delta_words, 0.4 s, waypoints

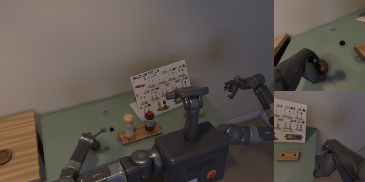R 535 988 1173, -39 92 -3, -6 0 100, 29, tips 16 17 107, 16 77 107, 6 43 74, -10 40 66, -21 40 59. L -268 1141 916, 23 96 15, 53 0 -85, 34, tips 15 -11 124, 15 -78 125, 6 -44 70, -10 -40 62, -21 -40 56. Base. Camera 1164, -1 63 78, 100 2 0

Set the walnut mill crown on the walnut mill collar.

R right 0t500500500i500500500m500500499r500500500l500500500 L right 7 up 36 away 4 close 15t501485498i501513498m500500496r500500496l500500497 B500500500
